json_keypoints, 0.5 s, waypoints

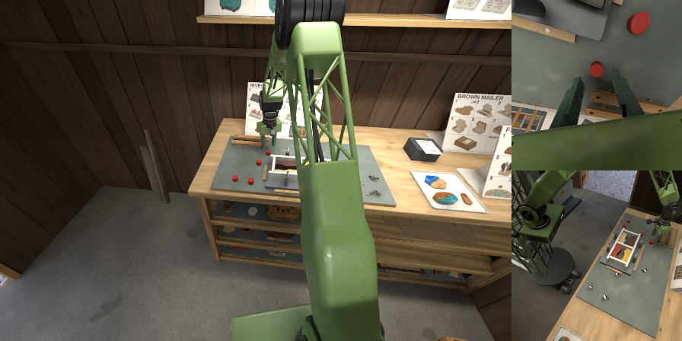R 876 -16 908, -1 0 -100, -24 97 0, 46. Base. Camera 23 182 1534, 73 -11 -67, -15 -99 0
{"arm": {"points": [876.3, -15.8, 1027.9, 883.6, -48.0, 907.8, 867.5, 16.3, 907.9]}, "base": [0.0, 0.0, 0.000]}

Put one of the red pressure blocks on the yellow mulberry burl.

{"arm": {"points": [873.6, -16.1, 983.1, 881.8, -48.2, 863.1, 865.8, 16.2, 863.1]}, "base": [0.0, 0.1, 0.000]}
